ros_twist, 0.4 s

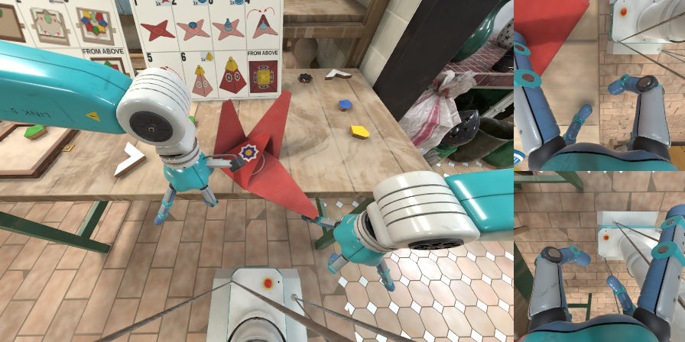R 222 -178 766, 1 0 -100, -71 70 -1, 36, tips 0 -25 111, 96 0 109, 0 25 111, -93 0 111. L 326 124 822, -1 3 -100, -71 -71 -2, 36, tips 0 25 111, 100 0 105, 0 -24 111, -94 0 111. Base. Head 0 55. Camera 147 0 1161, 57 0 -82, 0 -100 0

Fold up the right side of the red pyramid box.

right_twist: {linear: {x: 0.001, y: 0.000, z: 0.068}, angular: {x: 0.02, y: 0.00, z: 0.00}}
right_gripper: {position: 0.036}
right_thumb: {thumb_x: 0.000, thumb_y: 0.000, thumb_z: 0.000}
right_index: {index_x: 0.000, index_y: 0.000, index_z: 0.000}
right_middle: {middle_x: 0.000, middle_y: 0.000, middle_z: 0.000}
right_ring: {ring_x: -0.006, ring_y: 0.000, ring_z: -0.005}
left_twist: {linear: {x: 0.000, y: 0.000, z: 0.000}, angular: {x: 0.00, y: 0.00, z: 0.00}}
left_gripper: {position: 0.035}
left_thumb: {thumb_x: 0.000, thumb_y: 0.000, thumb_z: 0.000}
left_index: {index_x: -0.006, index_y: 0.000, index_z: 0.004}
left_middle: {middle_x: 0.000, middle_y: 0.000, middle_z: 0.000}
left_ring: {ring_x: 0.000, ring_y: 0.000, ring_z: 0.000}
cmd_vel: {linear: {x: 0.000, y: 0.000}, angular: {z: 0.000}}
head: {pan: 0.00, tilt: 0.00}
